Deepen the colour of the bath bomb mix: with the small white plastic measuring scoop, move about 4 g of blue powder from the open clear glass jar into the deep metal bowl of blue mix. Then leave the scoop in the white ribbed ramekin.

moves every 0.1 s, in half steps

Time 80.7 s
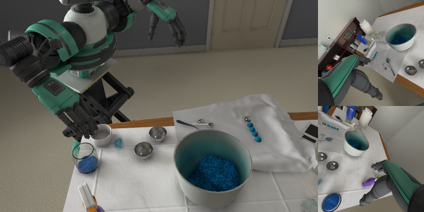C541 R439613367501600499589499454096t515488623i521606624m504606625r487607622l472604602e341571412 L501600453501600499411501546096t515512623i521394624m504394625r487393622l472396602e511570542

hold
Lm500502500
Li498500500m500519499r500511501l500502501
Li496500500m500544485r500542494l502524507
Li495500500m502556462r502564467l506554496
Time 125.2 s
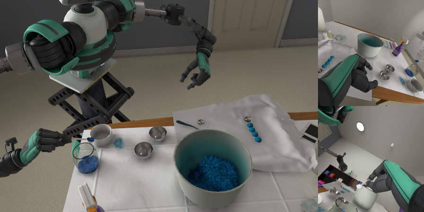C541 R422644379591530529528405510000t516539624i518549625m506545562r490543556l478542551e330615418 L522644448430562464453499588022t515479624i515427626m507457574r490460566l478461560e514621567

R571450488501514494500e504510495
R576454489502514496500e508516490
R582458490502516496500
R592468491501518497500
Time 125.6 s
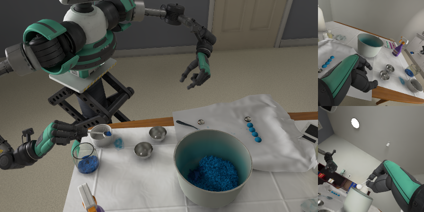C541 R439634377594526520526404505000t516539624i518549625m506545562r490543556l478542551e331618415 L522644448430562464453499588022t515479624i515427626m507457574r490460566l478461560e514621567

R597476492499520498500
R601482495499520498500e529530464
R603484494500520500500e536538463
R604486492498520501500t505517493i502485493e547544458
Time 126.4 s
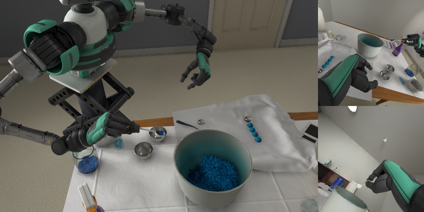C541 R479627373596527497527404505000t517537625i518547624m506545562r490543556l478542551e348628397 L522644448430562464453499588022t515479624i515427626m507457574r490460566l478461560e514621567

R572504501475508506500e559410422
R587510502464508511500e586396416
R588512503448502515500e591410435
R575516509435496518500e577440458
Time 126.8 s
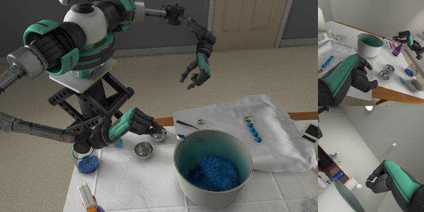C541 R496629373594532485535411528000t517537625i518547624m506545562r490543556l478542551e365609382 L522644448430562464453499588022t515479624i515427626m507457574r490460566l478461560e514622567

R552516511424488522500t504519493i501488494e551464479
R533520514417480527500e531482489
R522520512416478528500e523486495
R519522507417478527500e525480494
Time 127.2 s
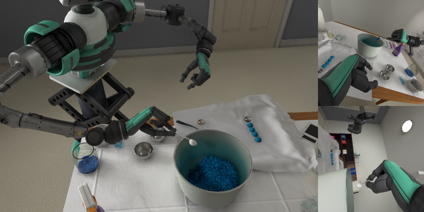C541 R505633376590537476541450576000t517537625i520547624m506545562r490543556l478542551e373603378 L522644448430562464453499588022t515479624i515427626m507457574r490460566l478461560e515622567

R516524506419478526500e528472496
R510522505417474527500
R504522502416470528500
R499520498415468531500
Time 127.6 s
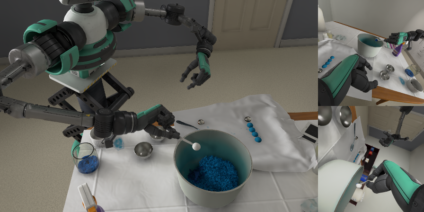C541 R507638377588537469529511595000t517537625i520547624m506545562r490543556l478542551e380595377 L522644448430562464453499588022t515479624i515427626m507457574r490460566l478461560e514621567

R497516495412464533500
R495514492410462534500e534462502
R495514492410462534500e535482499
R495510492420466530500t505519493e532492498
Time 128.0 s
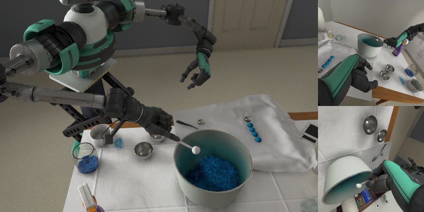C541 R506642376587537468495571570000t517537625i520547624m506545562r490543556l478542551e387587377 L522644448430562464453499589022t515479624i515427626m507457574r490460566l478461560e514621567

R497504492440476522500e522500498
R498502497465486513500e515506497
R499500498484494505500
R500500500497498502500
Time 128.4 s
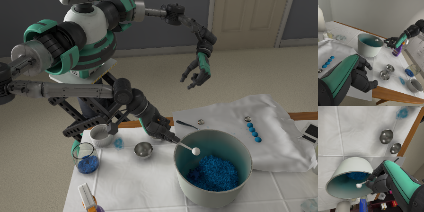C541 R506643374587537468479587544000t517537625i520547624m506545562r490543556l478542551e390587377 L522644448430562464453499588022t515479624i515427626m507457574r490460566l478461560e514621567

hold
hold
R498496501516506495500e489516498
R498492504533512488500e477538493
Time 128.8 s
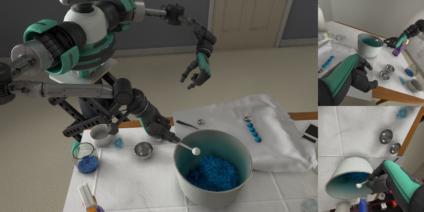C541 R506643375587538468481585548000t517537625i520547624m506545562r490543556l478542551e390588376 L522644448430562464453499588022t515479624i515427626m507457574r490460566l478461560e514621567

R498488504556522480500t506520493e468548494
R498482504578530474500e460540500
R498478504592534469500
R497474502597536469500
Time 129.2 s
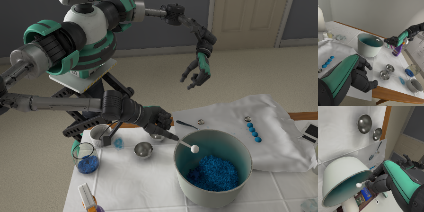C541 R506639376588539471507550587000t518537625i520547624m506545562r490543556l478542551e382597376 L522644448430562464453499589022t515479624i515427626m507457574r490460566l478461560e514621567

R494476502595536470500
R489474502593536474500
R479470504594536483500
R468468506594534492500
